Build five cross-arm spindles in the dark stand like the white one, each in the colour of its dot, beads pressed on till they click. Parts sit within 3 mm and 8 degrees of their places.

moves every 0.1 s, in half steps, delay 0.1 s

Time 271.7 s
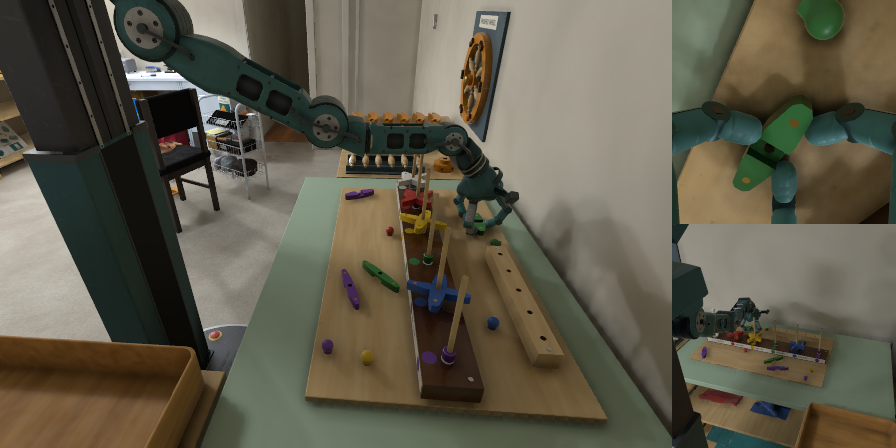C530 R584617438512599501401512509033t500474636i521512635m479512635e494551436

R500486500
R500478500m502499500
R500472500i498499499
R500468500
R500474500
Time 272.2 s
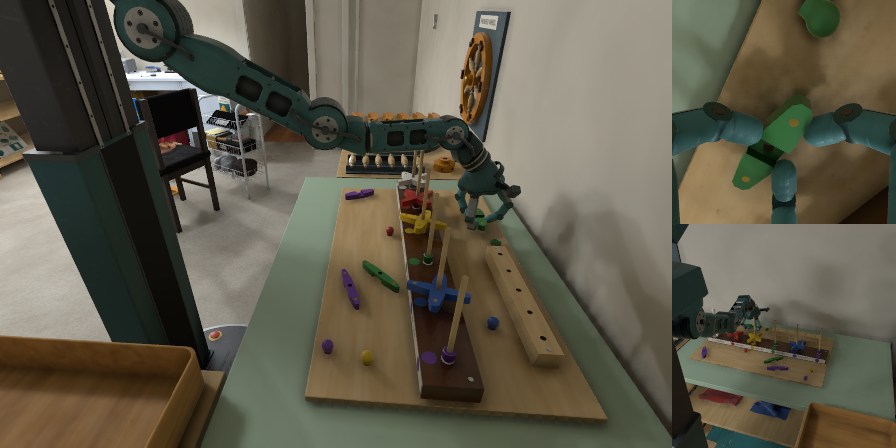C530 R584613438512599501401512509031t500475636i520512636m480512636e494552436

hold
hold
hold
R498470498500502500500
R493438493500506502500
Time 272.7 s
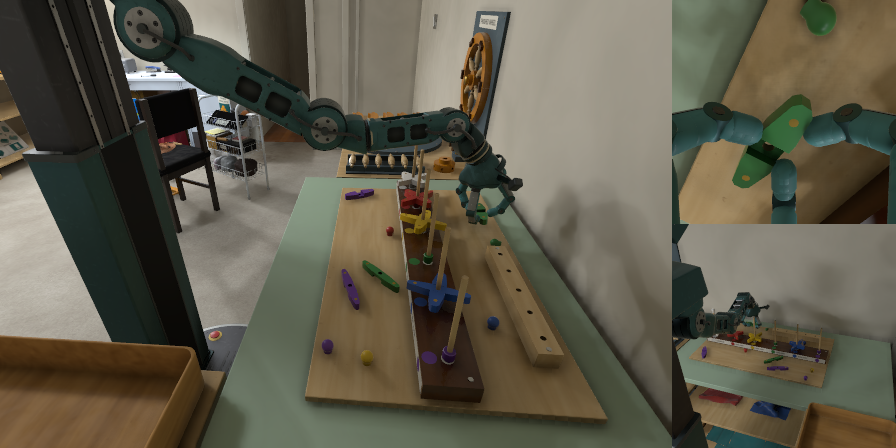C530 R584609438512599501401512509031t500475636i520512636m480511636e493552436

R482416481500514502500
R466410466503520504500
R451416451503524504500
R442426436503528505500
R432440428503534505500
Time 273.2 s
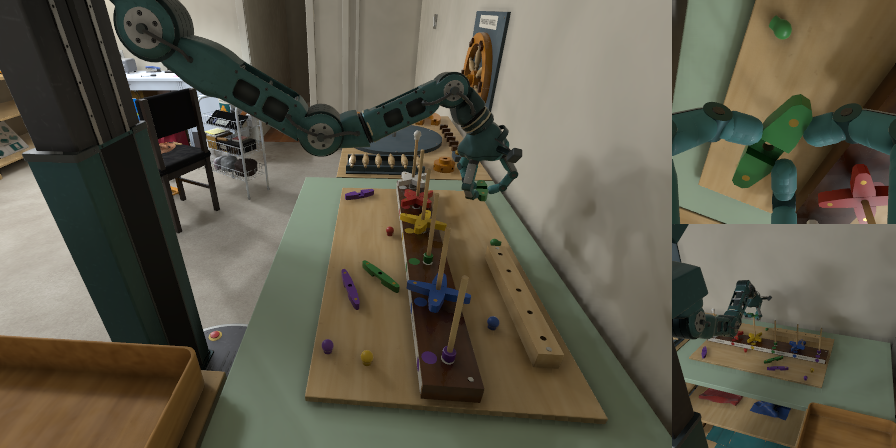C530 R578590432511599501403511522031t500475636i520512636m480511636e491555433

R429446425503536505500
R427452425503536505500
R427450425505538505500
R427452423504538507500
R429452423504538507500
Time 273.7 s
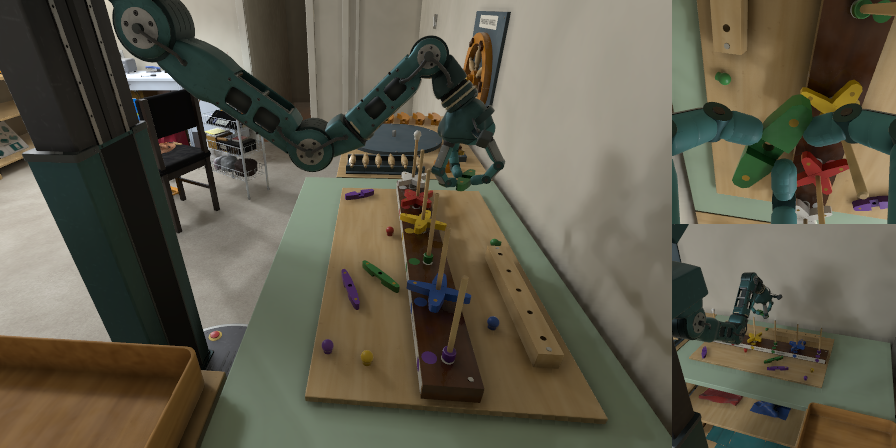C530 R559575413509600502414507551031t500475636i520512636m480511636e488560426

R432454426503536505500
R435462432503532504500t500503499i498498499m501499499
R451492449501524504500
R471518469501514504500i498498499m501499499
R489522486i499498499
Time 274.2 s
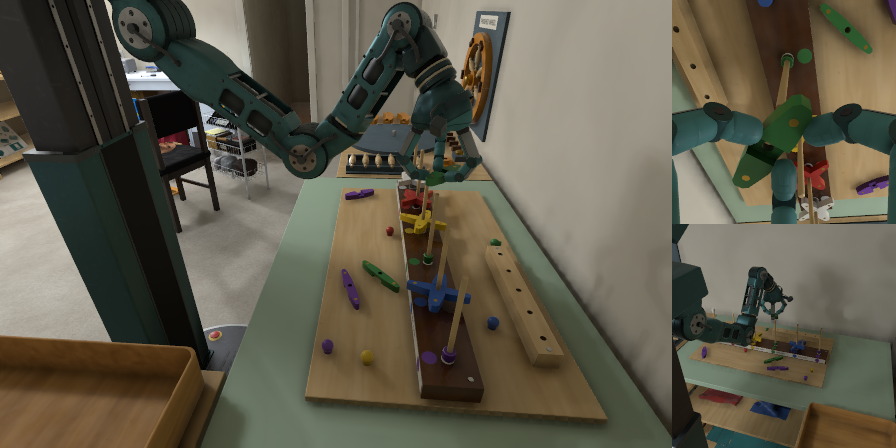C530 R543566396506600503432502574031t500475636i520512636m480511636e486560417

R497508496498502502500i499498499
Ri499498499
Ri499498499
R500500500i499498499
R500506500500500498500i499498499
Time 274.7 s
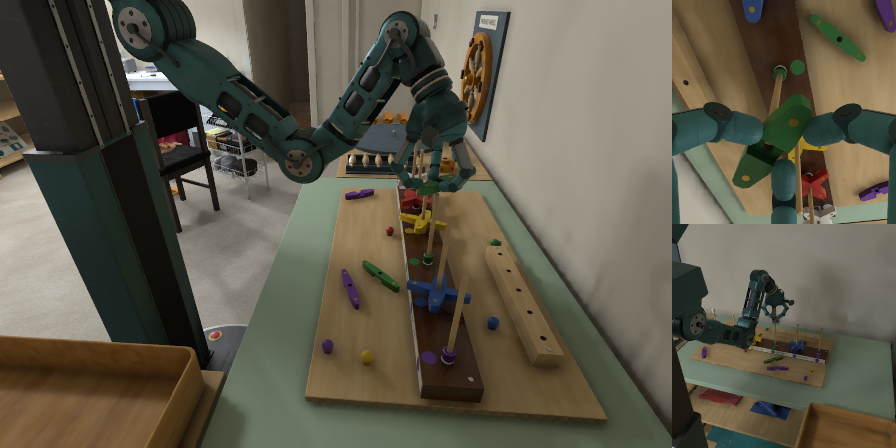C530 R541569394505600502435502576031t500475636i520512636m480511636e485562416

R500510500i499498499
R500512502500500498500i499498499
R502510502i499498499
R500512500i499498499m501499500
R500512500i499498499m501499500
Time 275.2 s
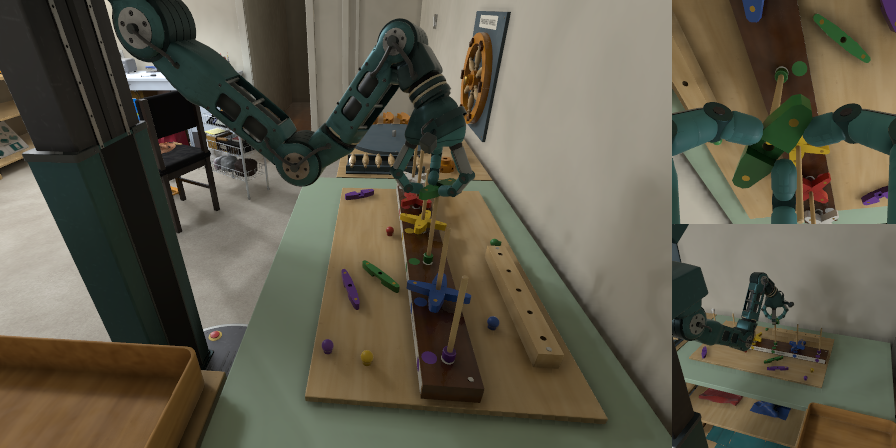C530 R541571394506600502435503576031t500475636i520512636m480511636e484563417

R500510500i499498499m501499500
R500506500i499498499m501498499
Ri499497499m501499499
Ri499497499m501499499
Ri499497499m500499499
R500508500502500498500i499497499m500499499
